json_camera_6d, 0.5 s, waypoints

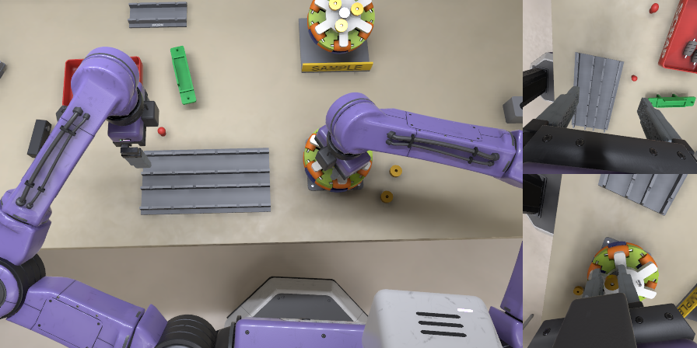R 140 -17 906, -3 30 95, -54 -81 23, 27. L -216 -69 840, 0 29 96, -3 -96 29, 94. Base. Camera 963, 0 -29 -96
{"right": {"position": [0.140, -0.017, 0.906], "rotation": [-0.839, 0.512, -0.182, -0.543, -0.806, 0.235], "gripper": 0.027}, "left": {"position": [-0.216, -0.069, 0.840], "rotation": [-1.000, 0.030, -0.009, -0.031, -0.957, 0.288], "gripper": 0.094}, "base": [0.000, 0.000, 0.000]}

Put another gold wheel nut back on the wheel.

{"right": {"position": [0.142, -0.018, 0.907], "rotation": [-0.839, 0.523, -0.151, -0.544, -0.804, 0.239], "gripper": 0.032}, "left": {"position": [-0.216, -0.069, 0.840], "rotation": [-1.000, 0.030, -0.008, -0.031, -0.957, 0.288], "gripper": 0.094}, "base": [0.000, 0.000, 0.000]}
